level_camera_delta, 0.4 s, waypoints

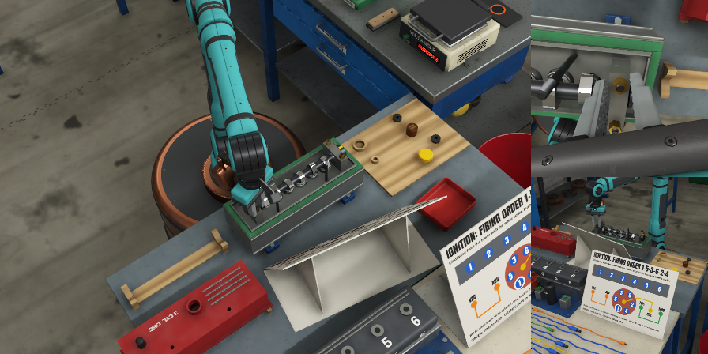R -120 1391 906, 1 100 0, -59 0 -81, 23. Camera 1553, -6 81 58, 100 7 0

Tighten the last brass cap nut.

R500500500499392500500
